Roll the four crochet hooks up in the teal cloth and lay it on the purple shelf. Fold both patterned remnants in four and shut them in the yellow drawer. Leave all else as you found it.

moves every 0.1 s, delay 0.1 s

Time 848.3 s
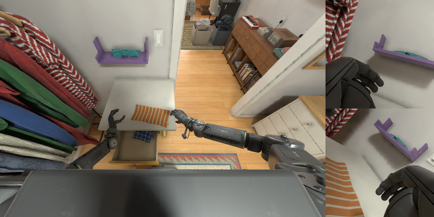C558 R519664339470588536443453567046t513510604i517568605m504568605r490569602l477570592e603602275 L428662346547527584569549446045t513489604i517431605m503432605r489431602l477430591e405616244 E500557

hold
R499500501500499500500t499498500i500502500m500503500r500502500l500503500 L502499500500501503500t500503500i500498500m500497500r500498500l500497500
R498498503499498499500 L504498500500502507500
R496495506499496498500 L505495500500504512500l500498500e490492501
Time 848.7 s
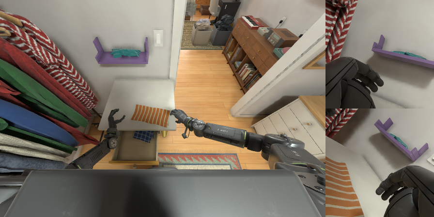C558 R518664340470589536442454567047t513509604i517569605m504569606r490570602l477572592e602602275 L428661346547528584567550446047t513491604i517431605m503431605r489430602l477428591e405616244 E500557

R494493509499495497500t500499500 L507494500500506515500t500501500
R492492510499495496500 L508492500499507517500
R492491511498495496500 L508492499499507518500
R493491510498494496500 L508491499499507519500
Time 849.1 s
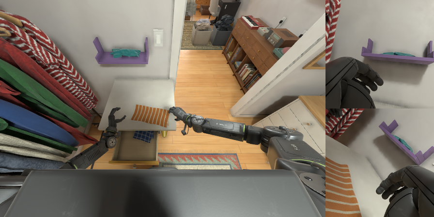C558 R516661343472590532436457564050t513508604i517570605m504571605r490571602l477573592e601596283 L431659346546538580551562440050t513492604i517430605m503429605r489429602l477427591e401613244 E500557

R494491511498494496500 L509491499500507519500
R493491511499494496500 L509491499500507518500
R493491511499494496500 L509492499499507518500
R492491510498494496500 L509492500499507518500
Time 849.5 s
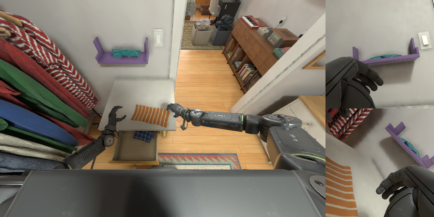C558 R513658347474592529430461560050t513508604i517570605m504571605r490571602l477573592e599592290 L433657346544548576534570437050t513492604i517430605m503429605r489429602l477427591e398611243 E500557

R493491510498494495500 L509491500499507518500
R493491510498494495500 L509491499500507518500
R493491511499494496500 L509491499500507518500
R492491510499495496500 L509491499500507518500
